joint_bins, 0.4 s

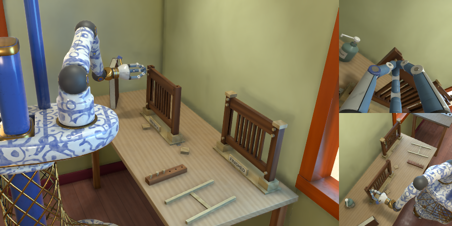R joints -75 65 -4 87 70 -75 50, 464 513 983, 99 14 -2, 14 -95 26, 0, tips 0 -5 147, 6 4 147, -7 4 147. Torso joints 590. Base. Camera -12 -1296 1635, 30 85 -44, 95 -32 4

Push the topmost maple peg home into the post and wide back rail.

132 130 127 122 125 132 126 4 128 131 126 124 126 126 132 126 126 128 128 128 128
